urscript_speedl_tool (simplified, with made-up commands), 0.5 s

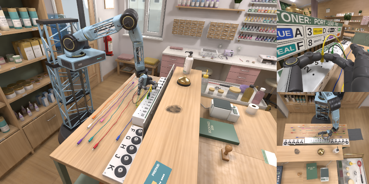R 119 561 966, 28 5 -96, -96 -1 -28, 4, tips 0 -16 158, 30 95 176, 0 12 160, -30 95 176. Camera 682, 2 52 85, 100 -4 0

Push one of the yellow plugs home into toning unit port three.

speedl(in_tool([-0.016, 0.000, -0.005, 0.00, 0.02, 0.01]), a=5)
rq_move(255)
set_thumb([0.000, 0.010, -0.007])
set_index([0.000, -0.004, 0.001])
set_middle([0.000, -0.012, -0.012])
set_ring([0.000, -0.002, 0.002])
